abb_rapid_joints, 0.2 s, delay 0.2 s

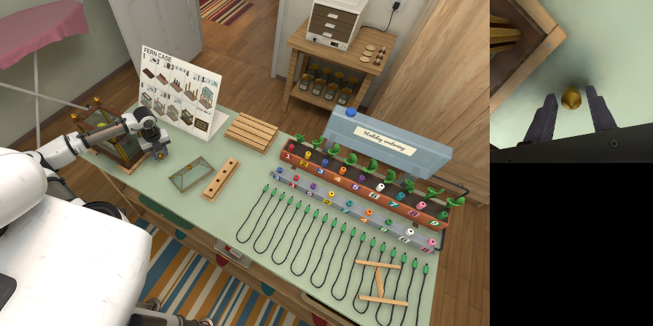R joints -76 91 94 114 -90 -87 96, 664 151 25, -1 0 -100, 73 -68 -1, 38. Torso joints 608. Base. Camera 155 -369 916, 54 15 -83, 29 -96 1
MoveAbsJ [-76.3,91.0,93.7,113.8,-89.7,-86.5,95.6], vmax, fine, tool0;
g_MoveTo 38.0;
Set_torso [608.0];
Set_base [0.0,0.0,0.0];

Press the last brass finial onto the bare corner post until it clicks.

g_MoveTo 0.0;
Set_base [0.0,-0.2,0.0];
